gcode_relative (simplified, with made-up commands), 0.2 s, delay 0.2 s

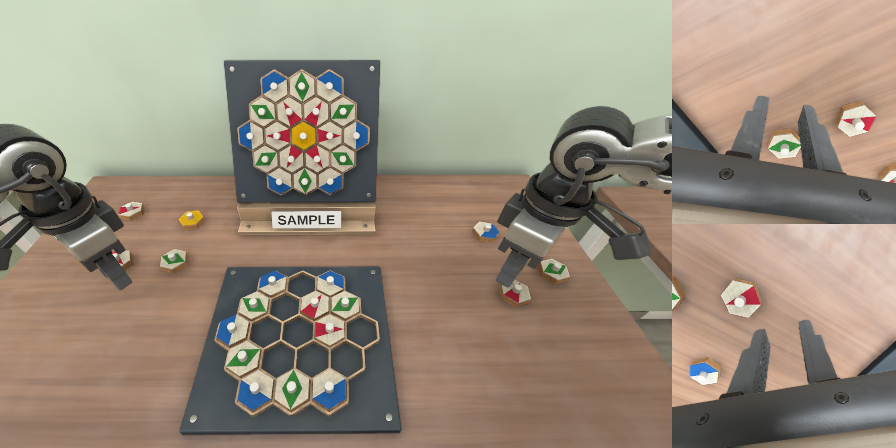R 383 -292 101, 0 0 -100, -64 76 0, 29. L 447 302 80, 0 0 -100, 67 74 0, 29. Base. Camera 121 -8 482, 71 -7 -70, -9 -100 0

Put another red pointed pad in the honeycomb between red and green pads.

T2 G91 G1 X25.2 Y40.4 Z5.0 A0.3 B0.1 C7.2 S29.3
